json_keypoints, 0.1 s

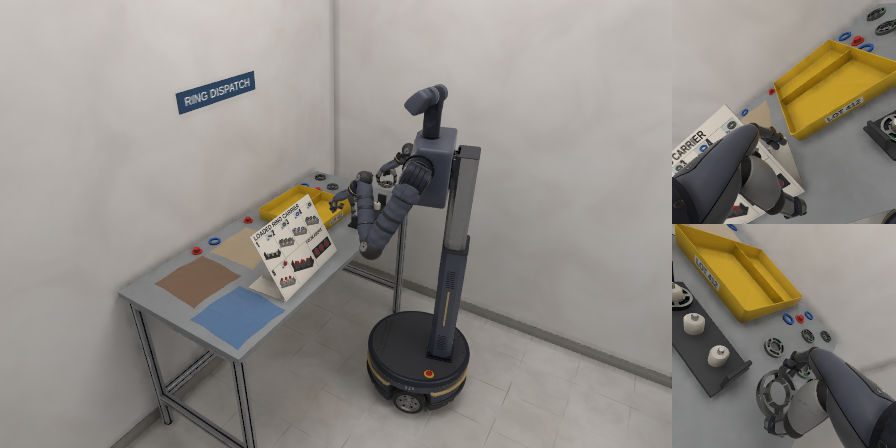R 301 -443 113, -1 0 -100, 100 6 -1, 64, tips 15 7 125, 24 86 126, 7 85 125, -10 42 56, -22 42 51. L 400 59 184, 0 0 -100, -98 18 0, 82, tips 15 2 125, 23 -95 126, 6 -96 126, -10 -41 66, -22 -40 59. Base. Camera -130 1869 1246, 26 -82 -51, -95 -30 0
{"right": {"points": [302.3, -442.8, 232.9, 259.7, -445.0, 113.2, 343.1, -440.2, 112.5], "thumb": [15.3, 7.1, 124.7], "index": [24.3, 85.8, 125.7], "middle": [6.5, 85.3, 125.3], "ring": [-10.1, 42.1, 56.2], "little": [-21.8, 41.5, 51.1]}, "left": {"points": [400.1, 58.8, 303.6, 350.3, 68.1, 183.5, 450.5, 49.7, 183.7], "thumb": [15.1, 1.6, 124.6], "index": [23.2, -94.7, 125.7], "middle": [6.1, -95.7, 125.5], "ring": [-10.0, -40.6, 65.7], "little": [-21.7, -39.5, 59.4]}, "base": [0.0, 0.0, 0.000]}

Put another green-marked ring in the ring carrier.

{"right": {"points": [311.5, -391.1, 234.3, 276.5, -396.1, 114.6, 344.8, -386.1, 114.1], "thumb": [16.1, 23.8, 123.6], "index": [23.2, 78.1, 125.6], "middle": [6.4, 76.7, 124.2], "ring": [-10.5, 41.7, 56.8], "little": [-21.5, 41.5, 51.0]}, "left": {"points": [400.3, 59.3, 303.5, 350.3, 68.5, 183.4, 450.8, 50.1, 183.6], "thumb": [15.2, 1.6, 124.6], "index": [23.1, -94.7, 125.7], "middle": [6.1, -95.5, 125.5], "ring": [-10.0, -40.6, 65.8], "little": [-21.4, -39.6, 59.5]}}
